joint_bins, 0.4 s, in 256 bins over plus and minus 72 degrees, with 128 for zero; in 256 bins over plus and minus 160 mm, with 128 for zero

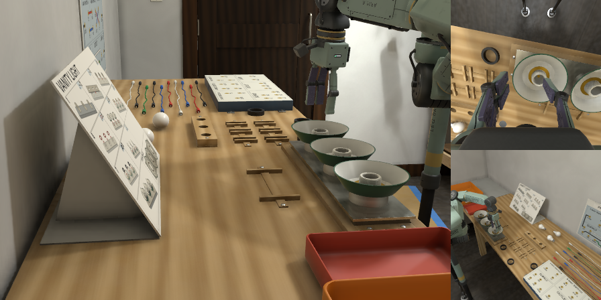R joints -69 111 58 135 53 91 -77, 502 -56 983, 2 -7 -100, -5 100 -7, 66. Torso joints 608. Base. Camera 1029 1040 1253, -24 -92 -31, -97 25 1

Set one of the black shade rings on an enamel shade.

168 126 140 127 138 130 60 140 128 128 128 128
